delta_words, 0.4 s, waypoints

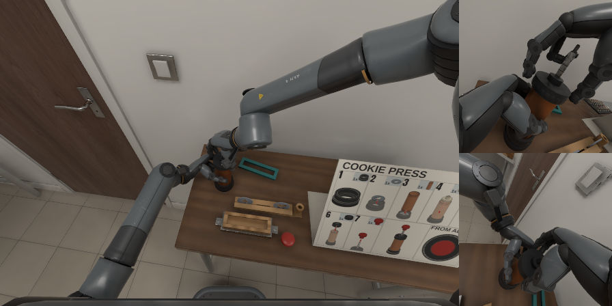R -23 540 387, 1 100 0, -69 1 73, 69, tips 17 4 124, 27 89 125, 6 89 124, -13 40 66. L -13 618 391, 89 43 -15, -18 2 -98, 42, tips 17 -13 123, 26 -69 125, 6 -73 124, -14 -43 56. Base. Head 0 53. Camera 699, 0 79 61, 100 0 0

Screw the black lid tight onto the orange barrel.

R right 0 cw 2 close 11t500501500i499491500m500491500r500500500 L right 0 tipaway 0 close 15t503461490i499518495m500520493r500500500 B500500500
